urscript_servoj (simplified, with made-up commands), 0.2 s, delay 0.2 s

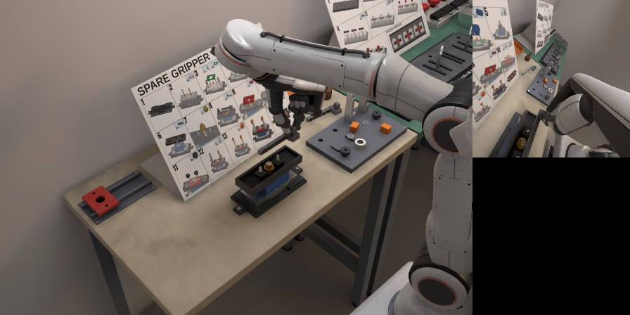R joints -16 2 92 -80 128 58, 497 -8 172, -11 0 -99, -4 -100 1, 0, tips 21 52 176, 23 78 178, 9 64 89, -15 61 79, -31 59 72. Torso joints 345. Base. Camera -169 690 942, 58 -46 -67, -65 -76 -4
servoj([-0.2748, 0.0422, 1.6070, -1.3941, 2.2303, 1.0152])
rq_move(255)
set_thumb([0.021, 0.052, 0.176])
set_index([0.023, 0.078, 0.178])
set_middle([0.009, 0.064, 0.089])
set_ring([-0.015, 0.061, 0.079])
set_little([-0.031, 0.059, 0.072])
set_torso([0.345])
set_base([0.000, 0.000, 0.0000])

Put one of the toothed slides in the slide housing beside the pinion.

servoj([-0.2766, 0.1063, 1.6205, -1.3304, 2.1594, 1.1041])
set_thumb([0.025, 0.077, 0.167])
set_index([0.027, 0.055, 0.168])
set_ring([-0.014, 0.060, 0.079])
set_little([-0.031, 0.059, 0.073])
